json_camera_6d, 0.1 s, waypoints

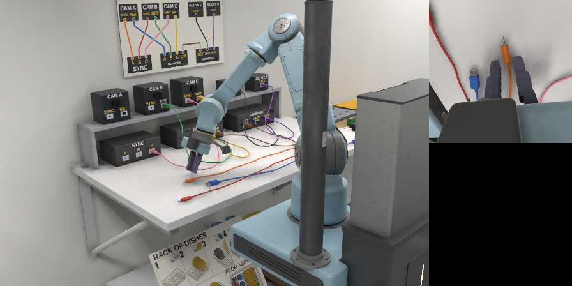R -65 81 1390, -29 96 3, -61 -21 76, 18. Base. Camera 1401, -4 -95 -30
{"arm": {"position": [-0.065, 0.081, 1.390], "rotation": [-0.736, -0.201, -0.647, -0.612, -0.212, 0.762], "gripper": 0.018}, "base": [0.000, 0.000, 0.000]}

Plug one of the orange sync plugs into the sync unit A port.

{"arm": {"position": [-0.067, 0.092, 1.392], "rotation": [-0.743, -0.204, -0.637, -0.601, -0.217, 0.770], "gripper": 0.018}, "base": [-0.001, -0.001, 0.001]}
